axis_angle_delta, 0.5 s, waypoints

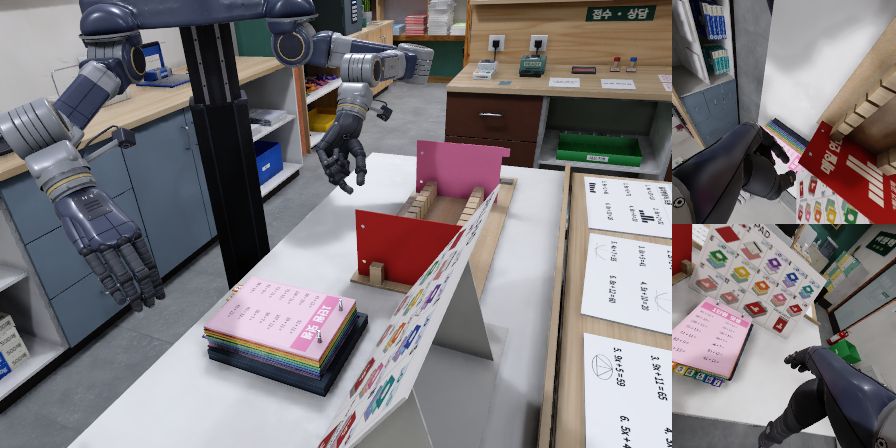R 710 -160 188, 0 0 -100, 81 58 0, 96, tips 15 -12 123, 21 106 124, 4 106 125, -13 107 122, -28 104 102. L 523 224 191, 88 2 -47, 33 70 63, 4, tips 16 -33 124, 16 -60 125, 6 -44 74, -10 -41 66, -22 -39 59. Base. Camera 1318 5 562, -85 19 -48, 25 97 -6

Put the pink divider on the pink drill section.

right position: 0.0 0.0 0.0; thumb: 0.0 0.0 0.0
left position: -6.2 14.3 0.0; rotation: -0.46 0.57 0.68 47.2; thumb: 0.0 0.0 0.0; index: 0.0 0.0 0.0; middle: 0.0 0.0 0.0; ring: 0.0 0.0 0.0; little: 0.0 0.0 0.0
base: 0.0 0.0 0.0
